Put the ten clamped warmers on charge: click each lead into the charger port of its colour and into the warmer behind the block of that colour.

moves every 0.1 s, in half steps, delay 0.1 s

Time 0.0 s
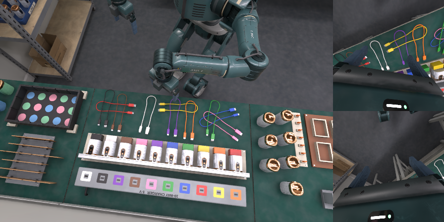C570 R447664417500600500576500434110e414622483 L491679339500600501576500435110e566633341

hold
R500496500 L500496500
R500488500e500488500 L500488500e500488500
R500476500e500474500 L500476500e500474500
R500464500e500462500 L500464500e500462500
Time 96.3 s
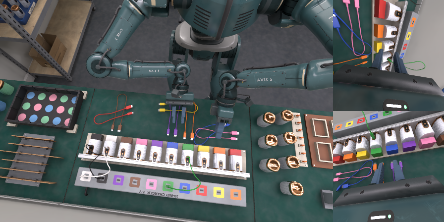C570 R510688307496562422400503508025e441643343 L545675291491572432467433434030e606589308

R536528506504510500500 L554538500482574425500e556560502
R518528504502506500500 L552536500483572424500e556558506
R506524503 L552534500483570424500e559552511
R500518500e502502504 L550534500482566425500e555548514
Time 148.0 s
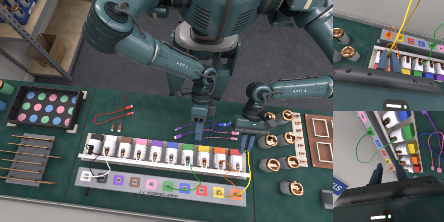C570 R520661288504568427512572568033e461575326 L558666273491561421401499510011e638624321

R431548524485426575500e418566509 L419502507
R429564520483426577500e416582512 L424504497
R431572520481426576500e421584521 L431506490
R431574520479428578500e420586533 L437510487
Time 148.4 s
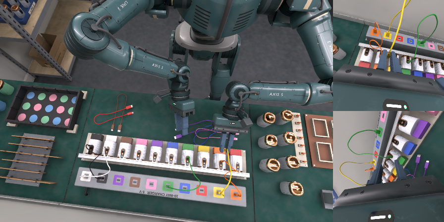C570 R506673293509562422439565545033e444590329 L542666273491561422401499511011e622627314

R433574520479430580500e421582543 L443518485
R431574518477434580500e425580554 L457540485e471506493
R436570517475438576500e433570561 L474562485e470528503
R450554514481450560500e447554554 L487566486498500500500e483538510
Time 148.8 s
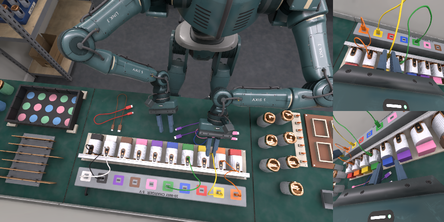C570 R491689297515555418402522497033e428607340 L532675270490561422401499511011e612631313

R467536510487466541500e467538542 L497556492
R485516504492484521500e481518522 L500536498
R496506502 L502522500
L500510500
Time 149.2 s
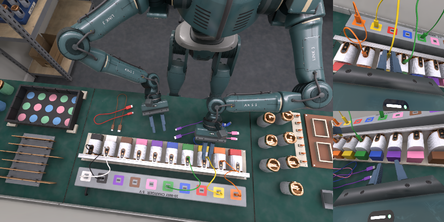C570 R487694298517553417402501481033e424612346 L532683269490561421401499511011e611636315

hold
L500500500
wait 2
L502508496
L503514494
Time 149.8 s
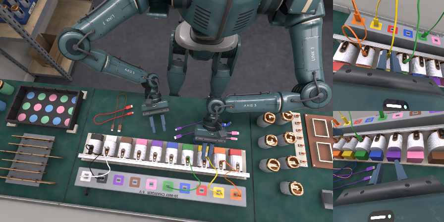C570 R487694298517553417402502481033e424612346 L532684268491561421401499511011e611636315

L503516494
L500512496
L500510498
L500510500
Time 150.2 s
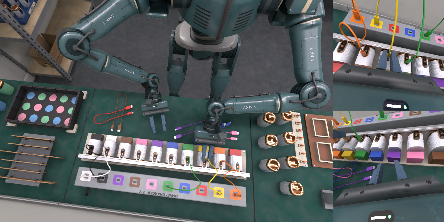C570 R487694298517553417402502481033e424612346 L532687267491561421401499511011e611637315

L500510500
L500512500
L500518500
L500524498
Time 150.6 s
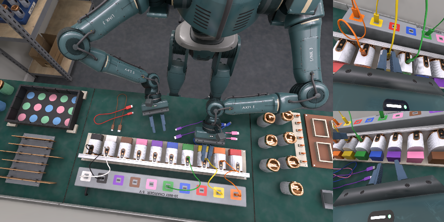C570 R487693298517553417402502481033e424612346 L532689268490560421401499511011e611638316

L502530498
L502532498
L502530498
L502528498
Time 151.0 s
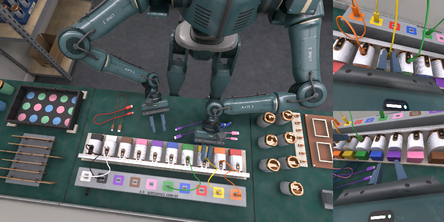C570 R487693298517553417402502481033e424612346 L532690268490559420401498511011e611639316

L502518498
L500506498
L500504498
hold
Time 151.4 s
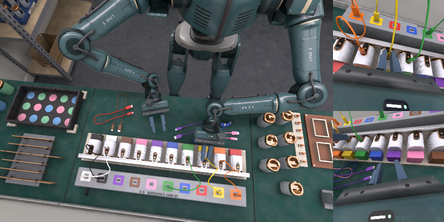C570 R487694298517553417402502481033e424612346 L532690268490560421401499511011e611638316

hold
hold
L500500500500500500500
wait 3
R500500500500498500492 L500500500500500500519
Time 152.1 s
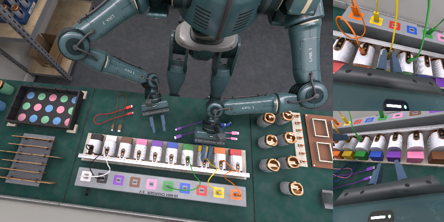C570 R487694298517553417402502481033e424612346 L532690268490560421401498511011e611638316

hold
R500500500500500500500
hold
R500500500502502500500
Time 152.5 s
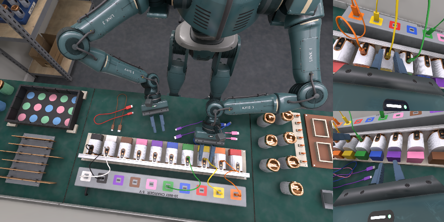C570 R487694298518553417402502480025e424612346 L532690268490561421401498511030e611638316

R483498504510512501500e490500513 L503492510
R464498512524526503500e479498528 L505478525502500498500
R441496523540544501500e469494543 L505462541
R424494533553558498500e462492554 L506452555
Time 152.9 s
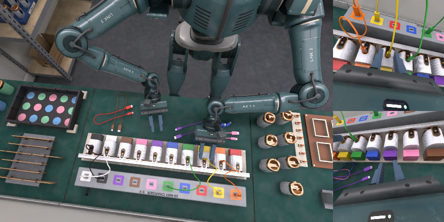C570 R482693300506563423400502494025e420611351 L533686271491561421401499511030e612637316

R417494543561566493500e461496560 L506456557
R416494551564568485500e465494560 L505474545
R415490553565572475500e469490561 L504492535
R417486555564576465500e470488567 L503508529
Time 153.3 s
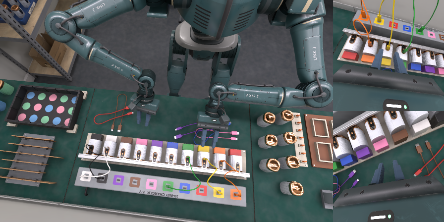C570 R464691309484590460409503541025e412610364 L534679282491561421401499511030e614637316

R423484556562580455500e474486567 L501516524
R432486553555582446500e478486568 L501522522
R447492542545576443500e483490560 L501522522
R469506527530558453500 L501520522502500500500
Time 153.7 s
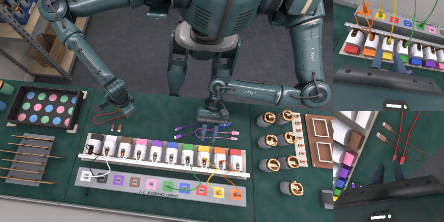C570 R448688319509599504447501585025e407607378 L535682287491561422401499511030e613639317

R488518513518538468500 L501522522
R500520504510518485500 L503522523
R502516502 L502520520
R502510502500500500500 L502516516
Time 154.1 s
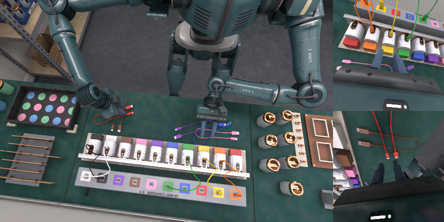C570 R446691321531595511469499595025e407608380 L535686292491562422401499511030e613642319

L501510510
R500502500
L500502502
hold
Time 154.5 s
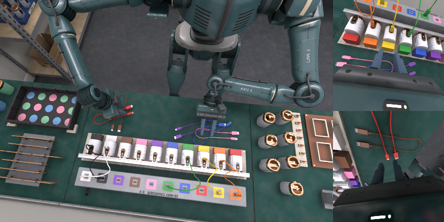C570 R446692321531595511469499595025e407608380 L535688294491562422401499511030e613643319

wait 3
L498500500
L498500500500498498500
hold
L500500500500500500500
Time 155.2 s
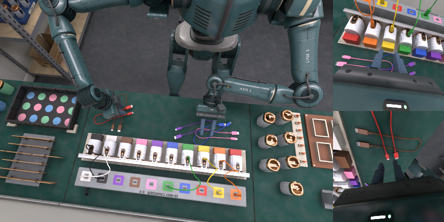C570 R446692321531595511469499595025e407608380 L535688294492562422401500510030e612643319

hold
R500500500500500500495
R502510500
R506524499
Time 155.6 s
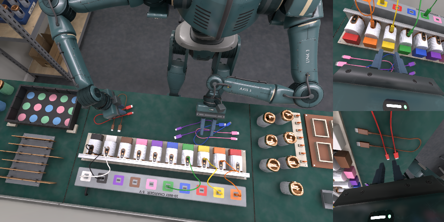C570 R446692321531595511469499595020e407608379 L535688294491562422401499510030e613643319

R512540497500502500500
R517554496
R514554498
R508544499
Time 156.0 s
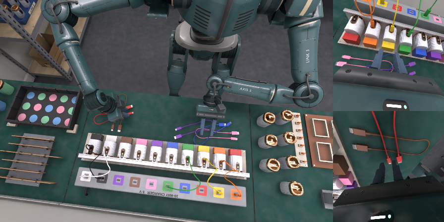C570 R449703321531595511470499595020e409612375 L535688294491562422401499510030e613643319

R504528500
R500518500
hold
R500506500
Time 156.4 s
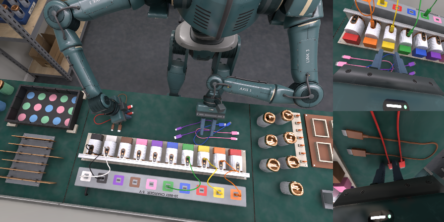C570 R449706321531595510470499595020e409613373 L535688294491562422401499510030e613643319

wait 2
R500506500500500500480 L498500500500500500540
L498500500500500500540
L500500500502500500540
L500500500500500500540
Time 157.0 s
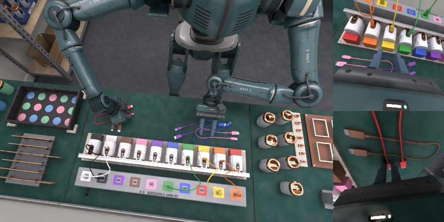C570 R450706320531595509470500595011e409613373 L535688294491562422401499510044e613643319

L500500500500500500540
L498500500500500500540
L500500500500500500534
hold
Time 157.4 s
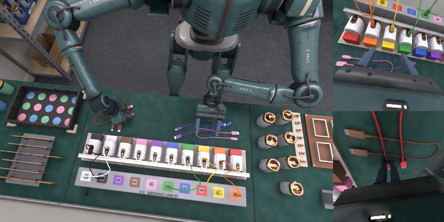C570 R450706320531595509470501595010e409613373 L535688294491562422401499510080e613643319

L500500500
hold
R497502506
R497486506 L500498504500502500500
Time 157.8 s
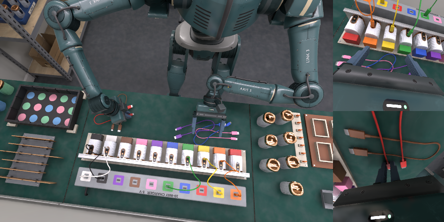C570 R450706320531595509470501595010e409613373 L535688294491562422401499510100e613643319

R502464504502500502500 L499496508500506500500
R510430503500498504500 L498496514500512500500
R517406508497494506500 L500494518500516500500
R529390513495488511500 L500494518500516500500
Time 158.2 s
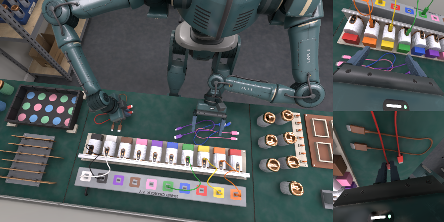C570 R451696321529595510469499595010e408609378 L535688296486562423401499516100e615642319

R540386521494484515500 L498492518500516500500
R546384521494482517500e497470510 L498494518500516500500e510494501
R548382522492480517500e500470498 L500494520500518500500e520486498
R550382522490480517500e501472488 L500494520502518500500e520486500
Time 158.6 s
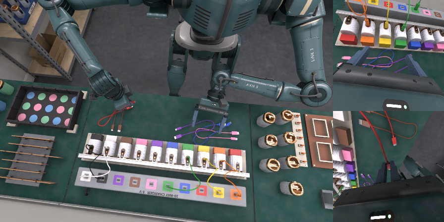C570 R459672325517598508458500591010e407603381 L535686300477562425404499528100e619640319

R550382524490480517500e505470478 L500492520502516500500
R548382522490480517500 L500494520500516500500
R550382520490480517500 L500494520500516500500
R552384518490480515500 L498494520500518500500
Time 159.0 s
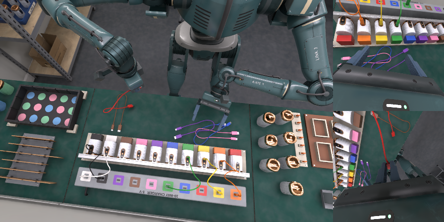C570 R469647331503600501445501583010e409596374 L535684304468562428408499540100e623638319

R553388514488480515500 L498494520500518500500
R554400500488482513500e540430436 L500492520500516500500
R558418489488482513500e550428433 L500492520502516500500
R559442479488484513500e554438434 L500494520502516500500
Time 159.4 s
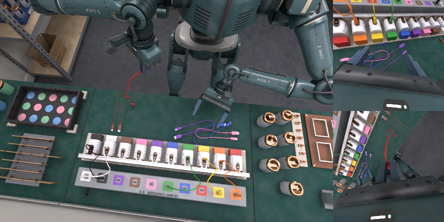C570 R480625332492599491434502575010e417582361 L534683309459562433414499551100e627635319

R561466475489484511500e558452436 L498496520500516500500
R562486473489484511500e557462440 L494496519500516500500
R562496471487484511500e561468445 L484498518500516500500
R560500473487482511500e560474449 L456508517500512500500
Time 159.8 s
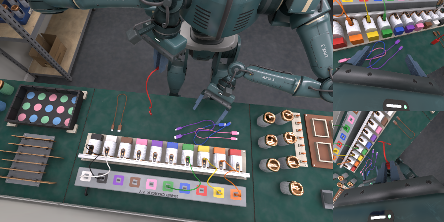C570 R493618327485597482425501567010e429573348 L533682313452562439421499561100e629633319

R560498473487482509500e562474455 L426518516
R560498473487484509500 L404526513500502500500
R555500474487486509500 L400528511
R544500481489488507500 L420522509
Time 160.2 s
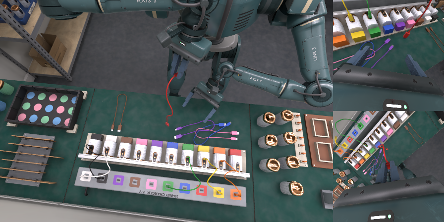C570 R505618321481594471418501557010e443568339 L517686316449562441423499564100e610640317

R530500487492492503500 L447514506
R515498494 L473506503
hold
R500500500
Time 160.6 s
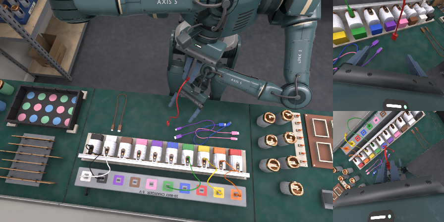C570 R511618319480592465415502553010e447567336 L507688317449562441423498564100e602643317

hold
hold
hold
hold
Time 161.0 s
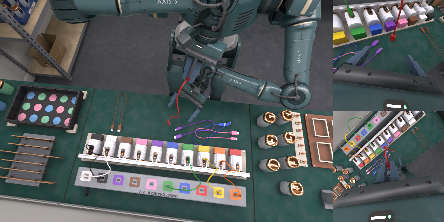C570 R511618319480592465415502553010e447567336 L507688317449562441423498564100e603643317

R498500502
hold
hold
hold
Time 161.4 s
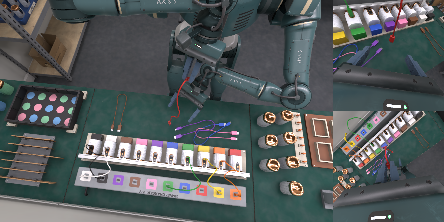C570 R510618319480592465415502553010e446567337 L507688317449562441423498564100e603643317

hold
hold
hold
hold
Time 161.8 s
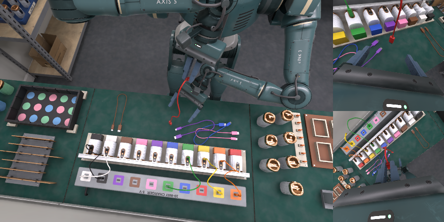C570 R510618319480592465415502553010e446567337 L507688317449562441423498564100e603643317

hold
hold
hold
hold
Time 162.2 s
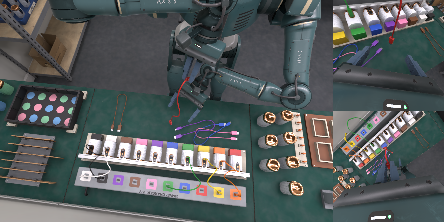C570 R510618319480592465415502553010e446567337 L507688317449562441423498564100e603643317

hold
hold
hold
hold
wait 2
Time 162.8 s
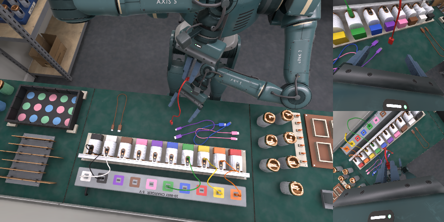C570 R510618319480592465415502553010e446567337 L507688317449562441423498564100e603643317

hold
L491504489500510500460
L482506478500520500460
L472508465500530500460
L466510460500536500460
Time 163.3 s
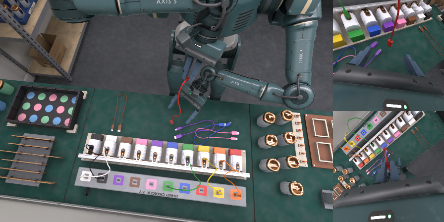C570 R510618319480592465415502553010e446567337 L505689314443562446430498571083e604638315

L470508464500534500460
L477504473500526502460
L487502486500514502460
L496500496500506500460
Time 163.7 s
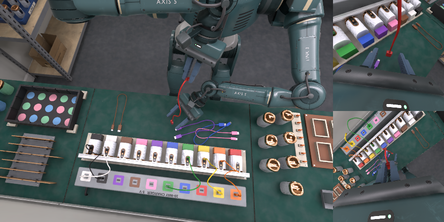C570 R510618319480592465415502553010e446567337 L499691307432561459447498585047e605632312

L500500500500502500460
L500500500500500500466
hold
hold
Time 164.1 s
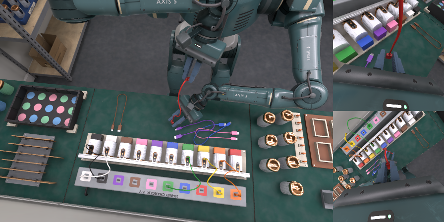C570 R510618319480592465415502553010e446567337 L498691307432562460448499586015e605632312

hold
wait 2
R474506495496496504500e477488524 L505486493500492500500
R441512487491494505500e449492542 L512466481500482500500
R400518480487492507500e409522560 L520442468500470498500
